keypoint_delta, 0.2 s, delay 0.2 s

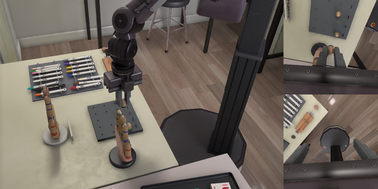R -32 483 1324, 0 100 0, 37 0 93, 110. L -39 684 747, 0 100 0, 89 0 45, 16. Base. Camera 1626, 2 66 75, 100 -3 0

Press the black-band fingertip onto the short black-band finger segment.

R500500500 L493446451487500491512500511 B500500500
